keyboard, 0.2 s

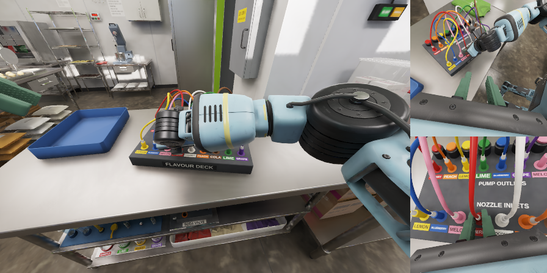R -100 340 394, -9 78 62, 99 -1 16, 14. L -281 83 201, 62 71 34, 47 1 -88, 32. Base. Head 0 37. Camera 1281, 0 60 80, 100 0 0

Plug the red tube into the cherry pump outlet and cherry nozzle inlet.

R> r14 x14
